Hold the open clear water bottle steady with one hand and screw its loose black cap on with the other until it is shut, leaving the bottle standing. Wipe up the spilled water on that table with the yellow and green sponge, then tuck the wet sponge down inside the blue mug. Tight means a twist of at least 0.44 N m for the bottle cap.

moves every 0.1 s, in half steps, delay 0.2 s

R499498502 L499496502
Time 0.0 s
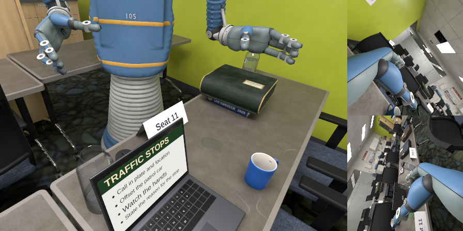C535 R421551426585509449450539423154t526483696i537667699m507668700r478668694e347438485 L587545435502505400400504498154t526517696i537333699m507332700r478331694e530448490

hold
Li502500500m501500500r500517502
Li503500500m502500500r500566490
Li504500500m503500500r502593454
Lm503500500r504578417
Lr504535427
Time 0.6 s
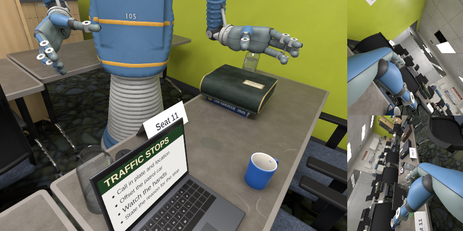C535 R421551426585509449450539423154t526483696i537667699m507668700r478668694e347438485 L587545434502505400400504498154t526517696i539333699m508332700r478379690e530448490

hold
hold
Rt500501500i500499500m500499500r500499500 L497498503t500499500i500501501m500501500
R500502497499500502500t500509502i500491501m500491500r500491500 L493500502502500501500t500491502i500513501m500509500r500500499
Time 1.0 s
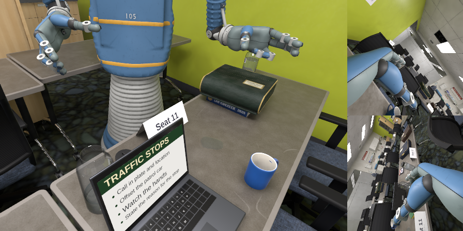C535 R421551426585509449450539423154t526483696i537667699m507668700r478668694e347438485 L587545434502505400400504498154t526518696i541333699m511332700r482435608e530448490

R499510489499500504500t500511502i500488501m500488500r500488500 L484502500505502504500t500486502i500515501m500512500
R499524473498500506500t500516501i500486500m500488500r500488500 L473508496511504509500t500486501i500511500m500512500
R499538458497500510500i500490500m500488500r500489500 L458514491518506512500i501510499m500512500
R498554439496502515500t500505501i500497501m500498500r500494500 L439520486524508517500i500511500m500512500
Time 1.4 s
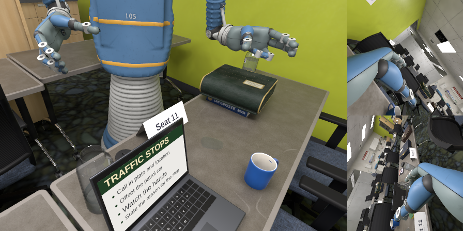C535 R421552425585510449449539423138t527492698i537656700m507658700r478658694e347438485 L586545434502506400400503498137t526508698i541347700m511342700r482435607e529448490

R500568425496502520500t500500499i500498500m500498500r500498500e558546454 L424526482531510523500t500500498i500512500m500512500e455432546
R498578413494504523500t500506500i500496500m500499500r500498500e566552451 L414530479535510524500t500497498i500513500m500512500
R501582408494504526500t500518500i500489500m500494500e573558451 L408534476538512526500t500490500i500512500m500512500
R499586406494504526500t499500500i500501500m500497500e572562453 L404538475539514525500t500488500i500505500m500512500
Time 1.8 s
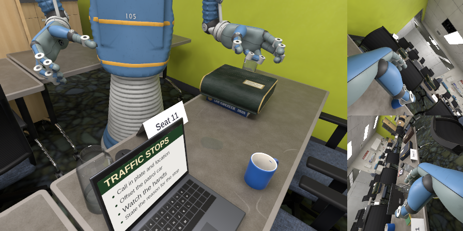C535 R421561415584515449447533422123t527501698i537648700m507652700r478651694e352444480 L577550432497518402400493502116t527501698i541360700m511357700r482435607e525440495

R500586405496504527500 L401538473541518526500t500488500i500504500m500505500
R500586405496506527500t500490499 L399542472541520523500t500489500m500504500
R502584403496506527500 L398542470541522523500t500501500i500501500m500501500
R502586403496506527500 L395544471540524520500t500495500i500505500m500506499r500500498
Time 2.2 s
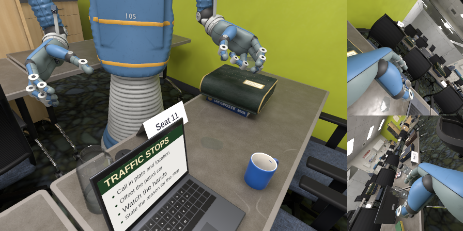C535 R421575400582524448443523421118t526504698i537647700m507648700r478649694e361453472 L562558428486536408403478506092t527487698i542370700m511369700r482435607e518429504

R500584405494506526500e572578466 L392546471539526519500t500497500i500501500m500501500r499500500e484476526
R501584408494506526500 L390546470537526515500r500500501e477488512
R501580410494506526500 L389548468537528512500t500497500i500499500m500499500r500500501e472500500
R503572420495506525500 L390548464536528506500t500497500i500499500m500499500e465510489
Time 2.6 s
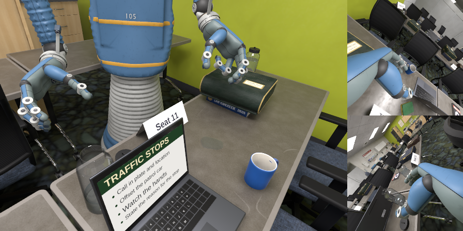C535 R421589384578532446440512421121t526502698i537648700m507648700r478649694e370465466 L544566423471552419407465511083t527482698i542373700m511373699r481435606e517422511

R502560432496506520500 L391548460534528502500e455520479
R501542452497506516500 L394548452533528498500e440532469
R500528469498504512500 L395550445531528494500
R500514484 L397550436529528490500
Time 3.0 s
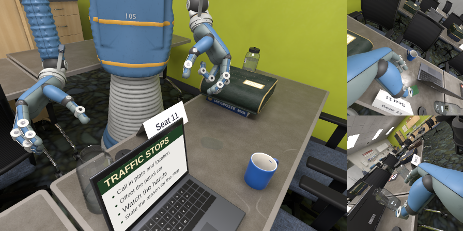C535 R421602372573539444438503421121t526501698i537648700m507648700r478649694e378476462 L527575418458564436410459517082t527479698i542372700m511372699r482435607e511422511

L396550431527528486500
L396550428526526480500
L401548429523524478500
L416538442518520478500e384582467
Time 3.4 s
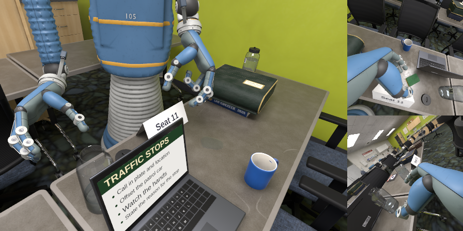C535 R421605368571542443437500422121t526501698i537648700m507648700r478649694e381480462 L510585409453575454412460523082t527479698i542372700m511371699r482435607e499428506

L435528457512514482500e423566474
L456518469507510485500e462548477
L469514475506508487500e483538476
L471514476505508488500e496536473
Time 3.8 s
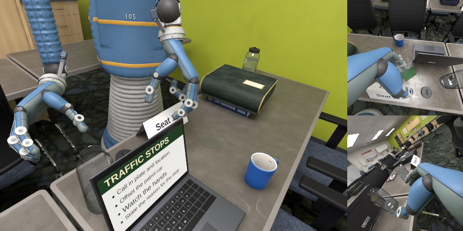C535 R420605368570542443437500423121t526501698i537648700m507648700r478649694e382480462 L497592401458585468410466529082t527479698i542372700m511371699r482435607e481439502

L465518474507508488500e503540468
L446526461512510482500e503554458
L427536448516514474500e505576447
L411542438519516467500e505600434
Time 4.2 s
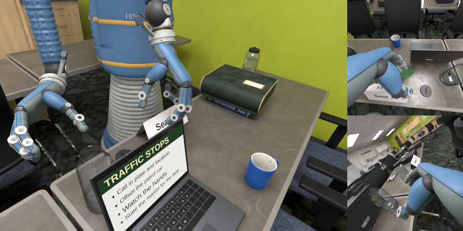C535 R420605368570542443437500423121t526501698i537648700m507648700r478649694e382480462 L492595397463589474409471531082t527479698i542372700m511371699r482435607e478443500

L405544433520516462500e504622429
R502496501 L407544434520514462500e506640427
L411542438518514466500e504658426
L423538445514512470500e506660435
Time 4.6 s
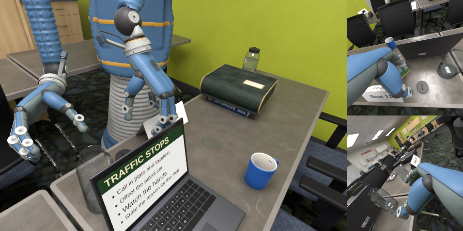C535 R420605368570542443437500423121t526501698i537648700m507648700r478649694e382480462 L480602388479597488408484535082t527479698i542372700m511371699r482435607e478454492

L437534456512510476500e503656448
L456524469508508484500e505632463
L471518482505506491500e504604473
L486510491501504496500e507568485
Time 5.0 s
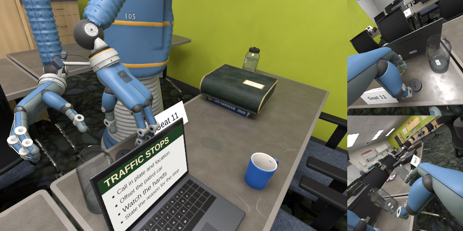C535 R420605368570542443437500423121t526501698i537648700m507648700r478649694e382480462 L468608380497600499408498540082t527479698i542372700m511371699r482435607e477477483

Le509542489
hold
hold
hold
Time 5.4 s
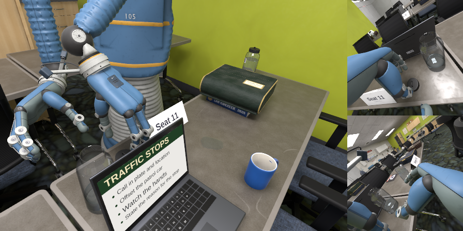C535 R420605368570542443437500422121t526501698i537648700m507648700r478649694e382480462 L466610378501600501409501541082t527479698i542372700m511371699r482435607e477487480

hold
hold
R503496503
R505494504
